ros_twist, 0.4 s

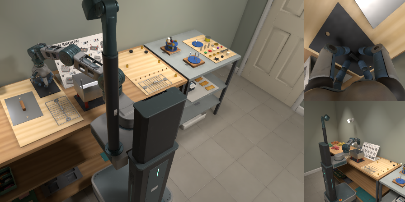R 731 263 34, 12 1 -99, 99 2 12, 43, tips 0 -31 158, 30 0 157, 0 31 157, -30 0 157. Base. Camera -631 461 1063, 55 -48 -68, -59 -80 9

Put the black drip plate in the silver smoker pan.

twist: {linear: {x: 0.000, y: -0.001, z: -0.001}, angular: {x: 0.00, y: 0.00, z: 0.00}}
gripper: {position: 0.033}
thumb: {thumb_x: 0.000, thumb_y: 0.011, thumb_z: 0.000}
index: {index_x: -0.014, index_y: 0.000, index_z: -0.001}
middle: {middle_x: 0.000, middle_y: -0.013, middle_z: -0.001}
ring: {ring_x: 0.013, ring_y: 0.000, ring_z: 0.000}
cmd_vel: {linear: {x: 0.000, y: 0.000}, angular: {z: 0.000}}
